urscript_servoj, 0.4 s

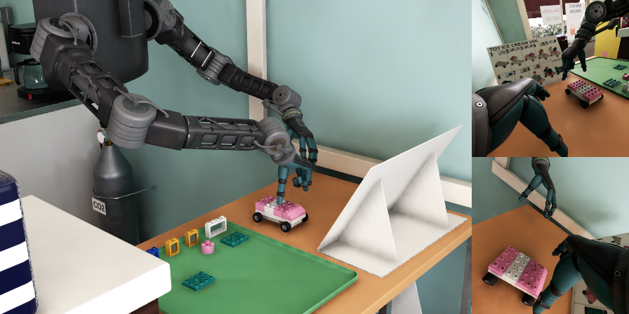R joints 60 23 -81 71 85 -46 -34, 584 -13 97, 0 0 -100, 32 95 0, 71, tips 15 -13 123, 16 104 124, 6 44 75, -10 40 66. L joints 14 50 -32 98 83 -41 -13, 508 202 108, -8 -44 -90, -86 48 -16, 96, tips 15 12 123, 21 -106 124, 4 -106 125, -13 -107 122. Torso joints 471. Base. Camera 1084 -1497 776, -39 86 -34, 92 40 -3
servoj([1.0524, 0.4084, -1.4062, 1.2309, 1.4795, -0.7958, -0.5848]) # right
rq_move(66) # right
set_thumb([0.015, -0.013, 0.123]) # right
set_index([0.016, 0.104, 0.124]) # right
set_middle([0.006, 0.044, 0.075]) # right
set_ring([-0.010, 0.040, 0.066]) # right
servoj([0.2465, 0.8645, -0.5652, 1.7090, 1.4448, -0.7132, -0.2199]) # left
rq_move(0) # left
set_thumb([0.015, 0.012, 0.123]) # left
set_index([0.021, -0.106, 0.124]) # left
set_middle([0.004, -0.106, 0.125]) # left
set_ring([-0.013, -0.107, 0.122]) # left
set_torso([0.471])
set_base([0.000, 0.000, 0.0000])

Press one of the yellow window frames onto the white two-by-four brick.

servoj([1.0399, 0.5275, -1.4318, 1.3802, 1.4614, -0.7711, -0.5385]) # right
rq_move(139) # right
set_thumb([0.015, 0.007, 0.125]) # right
set_index([0.015, 0.083, 0.126]) # right
set_middle([0.006, 0.044, 0.074]) # right
servoj([0.2460, 0.8627, -0.5659, 1.7073, 1.4447, -0.7122, -0.2215]) # left
set_base([0.000, 0.000, -0.0001])
